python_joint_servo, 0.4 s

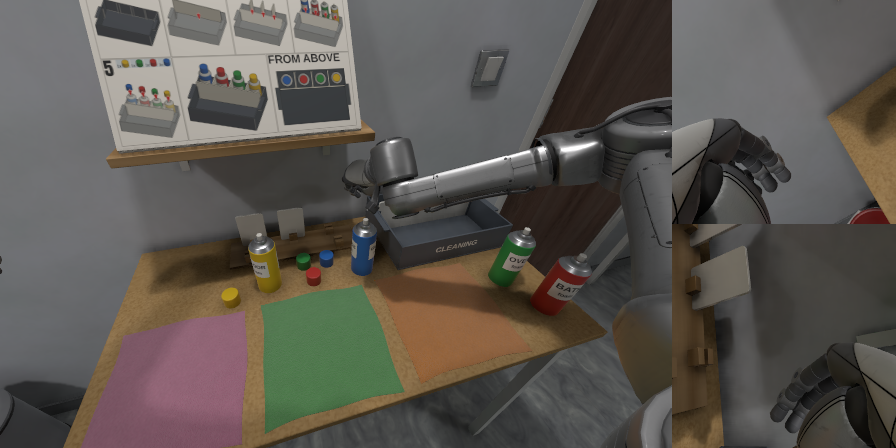R joints 87 69 -97 117 32 -55 47, 716 -261 156, 38 -44 -81, 81 59 5, 29, tips 15 28 134, 25 74 135, 6 74 135, -11 74 131. L joints 105 105 -91 123 -100 72 -131, 488 397 249, -3 14 -99, -99 -15 1, 69, tips 12 -8 134, 25 -93 135, 6 -93 135, -11 -94 131. Torso joints 604. Base. Head -15 38. Camera 138 -22 545, 76 -20 -62, -26 -97 0
right.servo_j([1.513, 1.204, -1.696, 2.039, 0.567, -0.968, 0.814])
right.gripper.move(0.029)
right.move_thumb(0.015, 0.028, 0.134)
right.move_index(0.025, 0.074, 0.135)
right.move_middle(0.006, 0.074, 0.135)
right.move_ring(-0.011, 0.074, 0.131)
left.servo_j([1.834, 1.833, -1.584, 2.153, -1.752, 1.250, -2.289])
left.gripper.move(0.069)
left.move_thumb(0.012, -0.008, 0.134)
left.move_index(0.025, -0.093, 0.135)
left.move_middle(0.006, -0.093, 0.135)
left.move_ring(-0.011, -0.094, 0.131)
torso.move(0.604)
base.move(0.000, 0.000, 0.000)
head.move(-0.262, 0.663)

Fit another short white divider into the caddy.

right.servo_j([1.539, 1.020, -1.739, 1.986, 0.553, -1.301, 0.949])
left.servo_j([1.834, 1.833, -1.584, 2.154, -1.752, 1.249, -2.288])
